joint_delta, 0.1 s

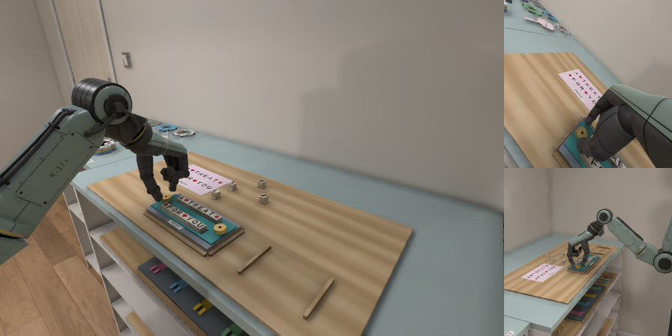R joints -58 4 125 7 -92 -10, 291 428 919, 0 0 -100, 33 94 1, 16, tips 19 32 148, 20 81 150, 7 53 90, -13 48 79. Torso joints 656. Base. Camera 558 -117 1220, -9 91 -40, 100 10 -1

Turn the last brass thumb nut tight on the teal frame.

R500501498501499498501t500500500i500500500m500500500r500500500 B500500500
